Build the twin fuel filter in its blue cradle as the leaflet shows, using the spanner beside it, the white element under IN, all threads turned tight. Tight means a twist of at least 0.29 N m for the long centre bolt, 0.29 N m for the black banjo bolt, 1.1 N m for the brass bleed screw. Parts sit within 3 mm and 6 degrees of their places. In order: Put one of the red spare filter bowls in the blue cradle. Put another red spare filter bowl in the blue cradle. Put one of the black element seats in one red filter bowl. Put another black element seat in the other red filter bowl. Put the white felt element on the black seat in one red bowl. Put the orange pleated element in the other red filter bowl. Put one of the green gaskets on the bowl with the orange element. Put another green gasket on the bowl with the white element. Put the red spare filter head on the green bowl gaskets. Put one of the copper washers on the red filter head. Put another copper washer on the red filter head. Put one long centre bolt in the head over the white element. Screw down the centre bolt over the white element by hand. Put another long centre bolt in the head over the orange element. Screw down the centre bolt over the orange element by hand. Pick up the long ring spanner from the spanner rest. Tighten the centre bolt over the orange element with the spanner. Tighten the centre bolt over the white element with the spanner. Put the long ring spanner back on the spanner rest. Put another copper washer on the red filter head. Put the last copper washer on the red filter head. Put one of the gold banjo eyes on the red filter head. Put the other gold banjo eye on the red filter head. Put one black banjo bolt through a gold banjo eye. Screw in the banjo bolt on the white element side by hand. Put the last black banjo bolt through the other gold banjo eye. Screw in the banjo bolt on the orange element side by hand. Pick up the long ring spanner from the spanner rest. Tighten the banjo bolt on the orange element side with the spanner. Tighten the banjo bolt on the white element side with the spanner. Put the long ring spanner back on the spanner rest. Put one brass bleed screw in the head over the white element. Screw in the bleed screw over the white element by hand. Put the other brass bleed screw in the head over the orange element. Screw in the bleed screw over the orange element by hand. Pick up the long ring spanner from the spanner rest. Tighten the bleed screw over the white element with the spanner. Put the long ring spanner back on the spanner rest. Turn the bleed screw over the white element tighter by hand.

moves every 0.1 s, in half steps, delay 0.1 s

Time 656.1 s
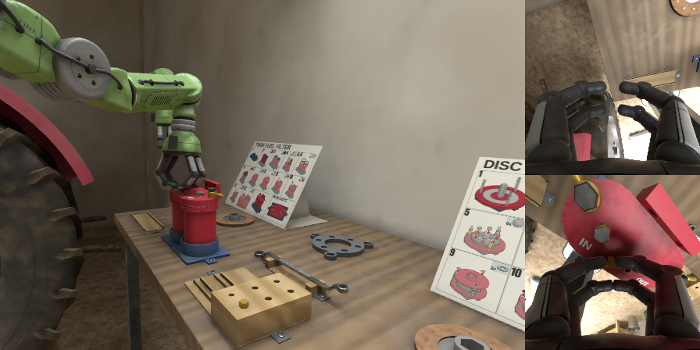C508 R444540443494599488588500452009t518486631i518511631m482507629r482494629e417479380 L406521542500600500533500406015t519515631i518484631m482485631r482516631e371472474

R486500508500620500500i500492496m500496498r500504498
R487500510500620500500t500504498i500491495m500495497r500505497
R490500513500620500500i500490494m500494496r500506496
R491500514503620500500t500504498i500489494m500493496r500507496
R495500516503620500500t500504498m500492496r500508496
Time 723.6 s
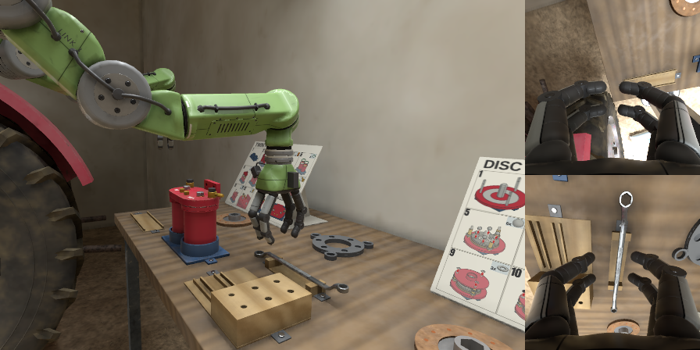C508 R509556407501600500579499562047t518470647i518533647m482531647r482466647e441489368 L406521542500600500533500406015t519515631i518484631m482485631r482516631e371472474

R528520481500510500500t500505500i500495500m500495500r500505500
R528520481500510500500i500495500m500496500r500505500
R527518482501510502500i500495500r500505500
R518510487t500503499i500497499m500497499r500503499
R505502494502502499500t500501500i500498500m500499500r500503500
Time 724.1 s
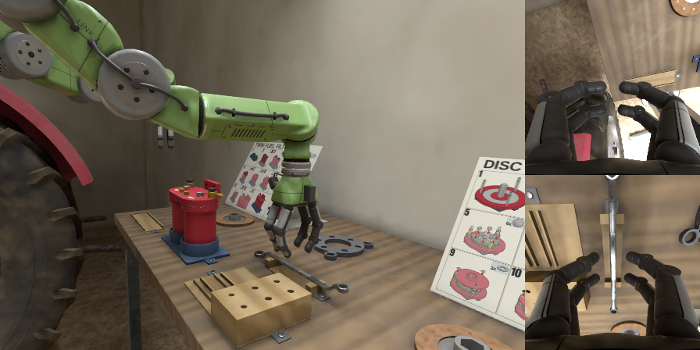C508 R516561403499600500584501555035t518475647i518526647m482525647r482473647e448485368 L406521542500600500533500406015t519515631i518484631m482485631r482516631e371472474

hold
Rt500499500
Rr500501500
hold
hold
hold
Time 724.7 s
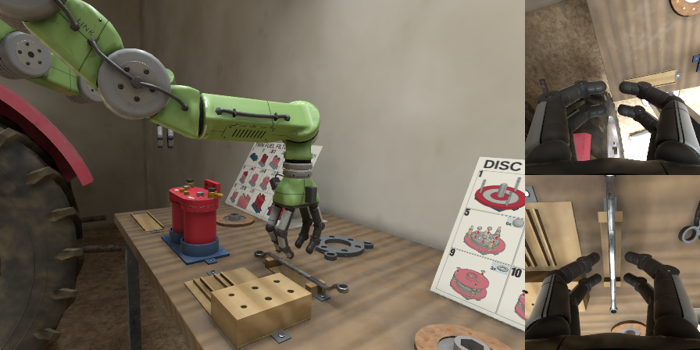C508 R516561404500600500584500555034t518475647i518525647m482525647r482475647e448486368 L406521542500600500533500406015t519515631i518484631m482485631r482516631e371472474

R496498498
hold
hold
hold
R500514497t500502499i500497499m500497499r500503499
R500530497t500507498i500489497m500489497r500511497
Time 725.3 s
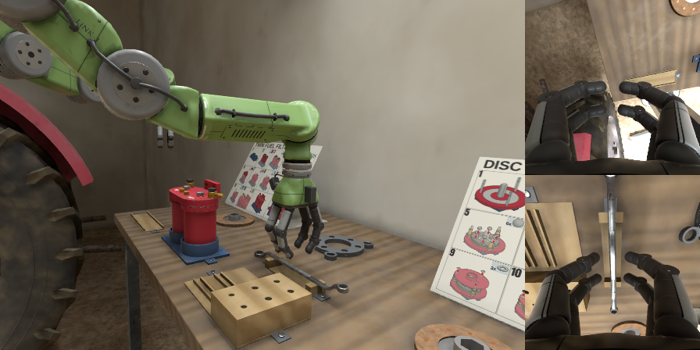C508 R515561404500600500584500555034t518475647i518525647m482525647r482475647e448486368 L406521542500600500533500406015t519515631i518484631m482485631r482516631e371472474

R500538497t500504500i500495500m500496500r500505500
R499534498t500508498i500488497m500488497r500512497
R498530497t500499501i500502501m500502501r500498501
R498522497t500504499i500493498m500493498r500507498
R498512497t500497502i500505502m500505502r500495502
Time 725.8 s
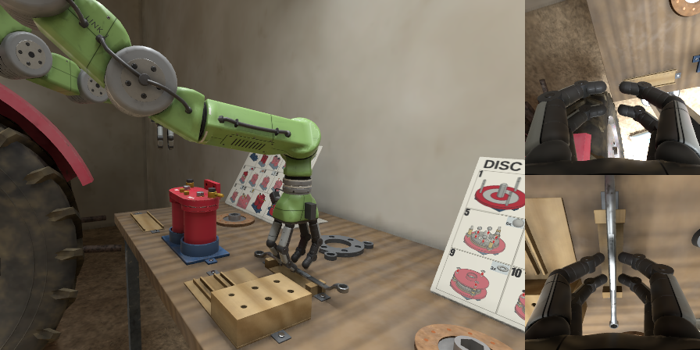C508 R516571403500600500584500555019t518481645i518516645m482516645r482484645e450484369 L406521542500600500533500406015t519515631i518484631m482485631r482516631e371472474

hold
hold
R499498498500502500500t500502500i500499501m500499501r500501501
Rt500505500i500496500m500496500r500504500
Rt500506500i500495500m500495500r500505500
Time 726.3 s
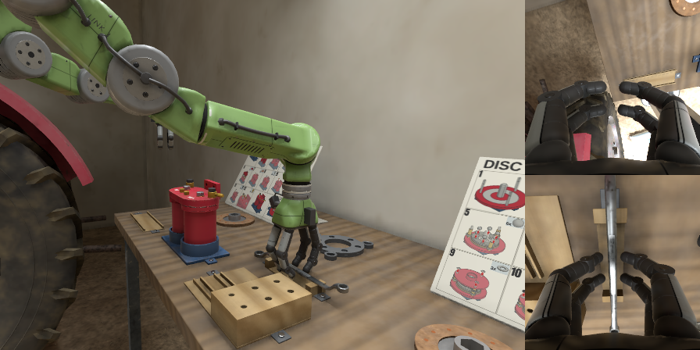C508 R516572403500600500584500554022t518481647i518519647m482519647r482481647e450484369 L406521542500600500533500406015t519515631i518484631m482485631r482516631e371472474

Rt500505500i500495500m500495500r500505500
Rt500505500i500495500m500495500r500505500
Rt500505500i500495500m500495500r500505500
Rt500501500i500495500m500498500r500505500
Rt500506497i500491496m500491496r500508496
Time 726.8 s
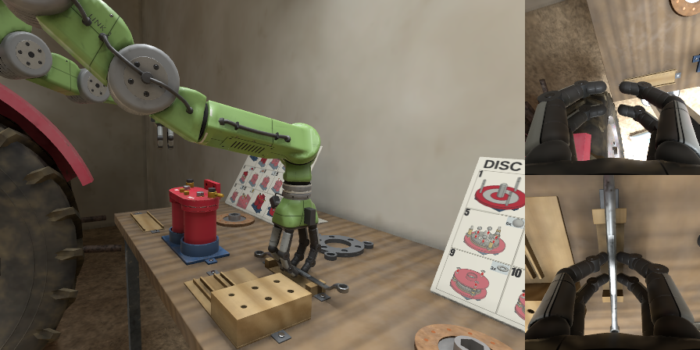C508 R516572403500600500584500554010t518487647i518513647m482513647r482487647e450484369 L406521542500600500533500406015t519515631i518484631m482485631r482516631e371472474

Rt500517491i500476487m500475487r500524487
Rt500527484i500463475m500463476r500537476
Rt500529482i500461473m500461473r500539473
Rt500528483m500462474r500538474
hold
Rt500527484
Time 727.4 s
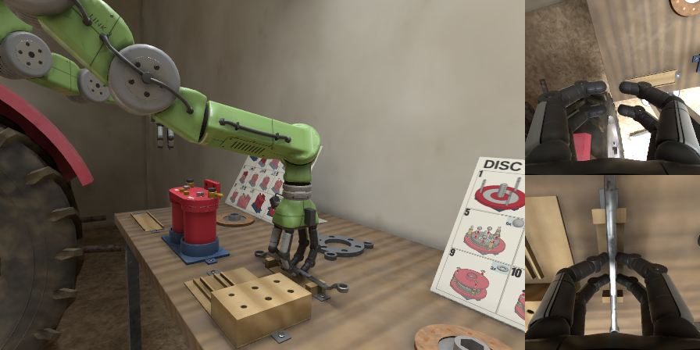C508 R516572403500600500584500554006t519489646i518511646m482511646r482489646e450484369 L406521542500600500533500406015t519515631i518484631m482485631r482516631e371472474

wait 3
R499488498
R499478498
R498464497
R496448498
R499422498
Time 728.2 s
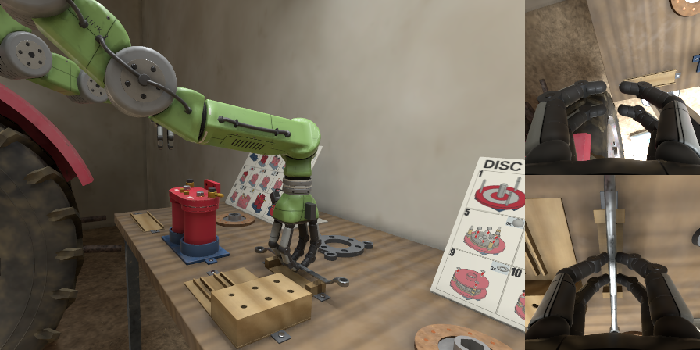C508 R516567403500600500584500554006t519489646i518511646m482511646r482489646e448486368 L406521542500600500533500406015t519515631i518484631m482485631r482516631e371472474

R499400498
R499390498
R498388497
R494390499498496501500
R483396500497488502500
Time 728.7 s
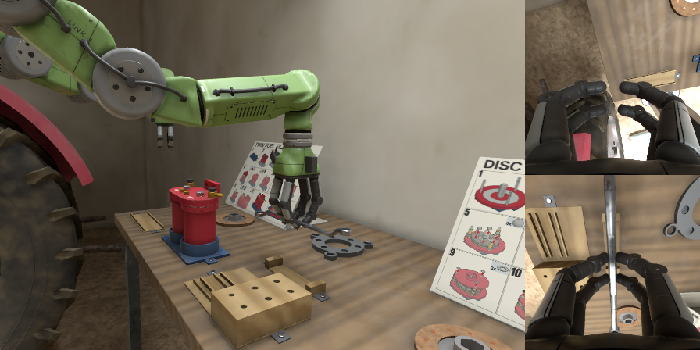C508 R515540403501600501584499554006t519489646i518511646m482511646r482489646e446485367 L406521542500600499533500406015t519515631i518484631m482485631r482516631e371472474

R450422507496470505500
R418454511495450506500
R397480512494438509500
R390492513494434509500e438496494
R388500514496432511500e434482489
